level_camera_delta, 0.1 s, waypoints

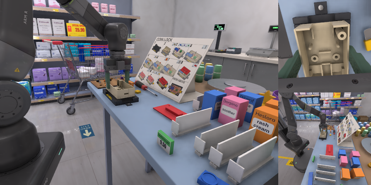R -92 213 706, 0 100 0, 88 0 48, 79. Base. Camera 266, 1 33 94, 100 -3 0

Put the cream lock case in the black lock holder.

R500506500500499499490 B500500500
